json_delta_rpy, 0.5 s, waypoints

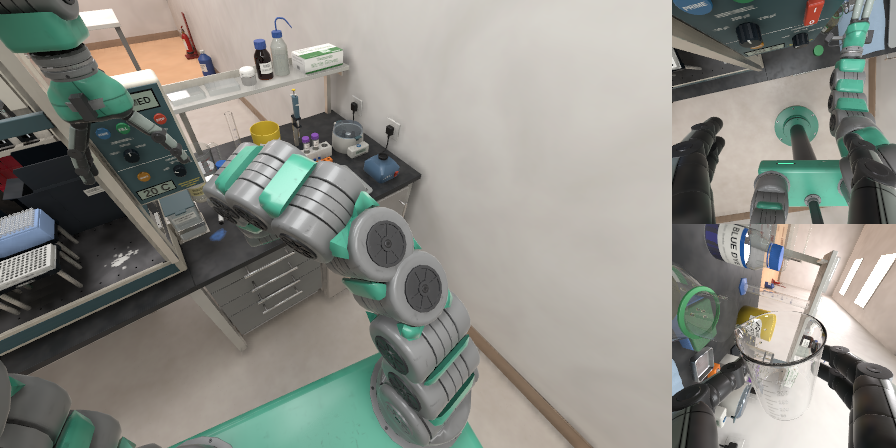R 805 -68 196, 100 -7 -6, 8 31 95, 63, tips 0 -42 145, 12 37 147, -12 38 147. L 512 150 482, 0 0 -100, -6 -100 0, 126, tips 0 75 145, 12 -74 147, -12 -74 147. Camera 22 -29 768, 61 -25 -76, -37 -93 0

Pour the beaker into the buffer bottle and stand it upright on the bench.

{"right": {"position": {"x": 0.0, "y": 0.1, "z": 0.2}, "grip": 0.38, "thumb": {"thumb_x": 0.0, "thumb_y": 32.7, "thumb_z": -7.9}, "index": {"index_x": 0.0, "index_y": -25.8, "index_z": -6.0}, "middle": {"middle_x": 0.0, "middle_y": -25.8, "middle_z": -5.2}}}
